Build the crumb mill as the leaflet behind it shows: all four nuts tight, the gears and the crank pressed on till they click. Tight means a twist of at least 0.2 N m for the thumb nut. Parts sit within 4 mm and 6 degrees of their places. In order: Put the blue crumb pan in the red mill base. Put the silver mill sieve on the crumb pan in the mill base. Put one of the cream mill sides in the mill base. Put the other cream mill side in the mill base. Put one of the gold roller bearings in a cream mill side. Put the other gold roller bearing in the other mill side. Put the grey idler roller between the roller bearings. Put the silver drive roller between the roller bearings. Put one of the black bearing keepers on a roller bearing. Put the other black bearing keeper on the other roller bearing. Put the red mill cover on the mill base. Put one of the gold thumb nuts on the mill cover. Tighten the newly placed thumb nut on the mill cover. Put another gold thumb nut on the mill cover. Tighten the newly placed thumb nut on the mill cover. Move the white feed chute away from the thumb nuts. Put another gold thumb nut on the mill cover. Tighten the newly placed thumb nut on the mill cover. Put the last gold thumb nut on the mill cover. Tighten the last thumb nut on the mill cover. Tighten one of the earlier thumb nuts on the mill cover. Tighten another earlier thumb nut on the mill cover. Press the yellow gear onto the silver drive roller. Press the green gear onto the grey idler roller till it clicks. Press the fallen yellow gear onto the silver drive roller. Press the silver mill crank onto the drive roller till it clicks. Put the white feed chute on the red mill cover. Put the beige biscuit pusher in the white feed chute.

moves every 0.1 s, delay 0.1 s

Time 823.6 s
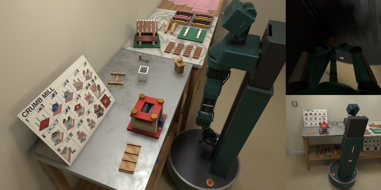C543 R632845481539591484491521597011t500486651i512507650m489506650e595749464

hold
hold
R502502499501500503500
R503504499501499505500t500496501i503502501m496502501
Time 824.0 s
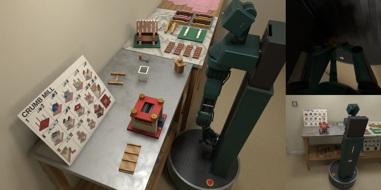C543 R633846481538591485490520598019t500482652i516509652m485509652e594749464

R502503499501499504500t500491501i508504501m492505501
R501501500t500489500i510506500m490506500
hold
hold
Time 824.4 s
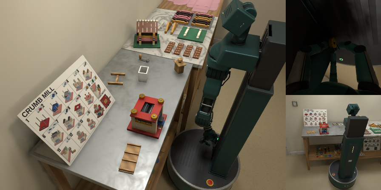C543 R633847481534593486489519598040t500472652i524514652m476514652e594749464

hold
R500501500
R500505500
R500510500
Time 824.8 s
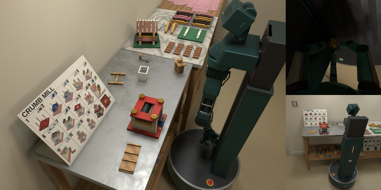C543 R633848481534593486489519598043t500471652i526515652m474515652e594749464

R500512500
R500512500
R500511500
R500509500
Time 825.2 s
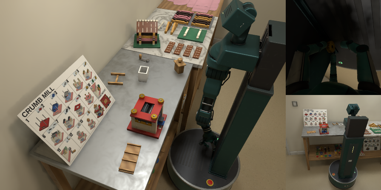C543 R633853481535593486489519598043t500471652i526515652m474515652e596750470

R500505500
hold
hold
hold
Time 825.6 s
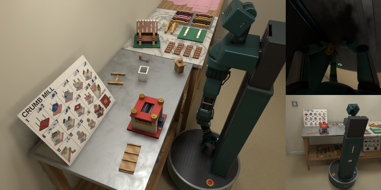C543 R633854481535593486489519598043t500471652i526515652m474515652e597750471

hold
R500501500
hold
hold
hold
